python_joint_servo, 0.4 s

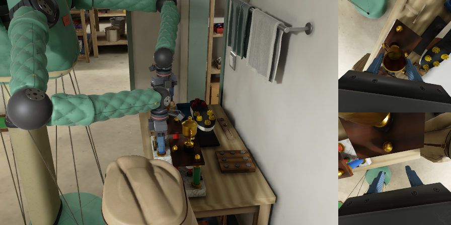R joints 35 73 -61 120 65 -77 41, 562 -432 212, 0 0 -100, 9 -100 0, 59. L joints 85 10 -107 106 80 -75 -148, 587 -179 289, 0 1 -100, 91 41 0, 59. Torso joints 945. Base. Camera 549 -1619 980, 4 88 -46, 100 -4 0
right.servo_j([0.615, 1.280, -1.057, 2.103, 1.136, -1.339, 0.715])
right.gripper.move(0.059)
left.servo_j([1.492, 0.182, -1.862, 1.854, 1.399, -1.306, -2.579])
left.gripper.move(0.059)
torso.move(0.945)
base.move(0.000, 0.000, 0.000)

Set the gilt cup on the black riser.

right.servo_j([0.616, 1.281, -1.057, 2.104, 1.136, -1.339, 0.715])
left.servo_j([1.492, 0.182, -1.861, 1.856, 1.400, -1.308, -2.577])
left.gripper.move(0.072)
